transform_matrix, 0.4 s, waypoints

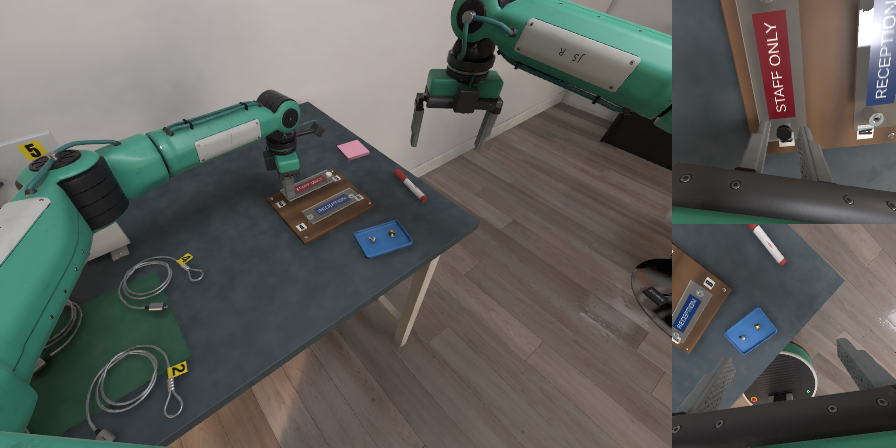R 674 -162 1049, 0 0 -100, 0 -100 0, 110. L 741 173 851, 0 0 -100, -92 -40 0, 30. Camera 137 6 1380, 68 5 -73, 8 -100 0
right matrix: 1.000 -0.001 -0.002 0.674 -0.001 -1.000 -0.001 -0.162 -0.002 0.001 -1.000 1.049; gripper: 0.110
left matrix: 0.403 -0.915 -0.001 0.741 -0.915 -0.403 0.003 0.173 -0.003 -0.001 -1.000 0.851; gripper: 0.030

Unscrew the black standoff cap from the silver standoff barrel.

right matrix: 1.000 0.000 -0.001 0.674 0.000 -1.000 -0.001 -0.162 -0.001 0.001 -1.000 1.049
left matrix: -0.458 -0.889 0.001 0.740 -0.889 0.458 0.003 0.173 -0.003 0.001 -1.000 0.851
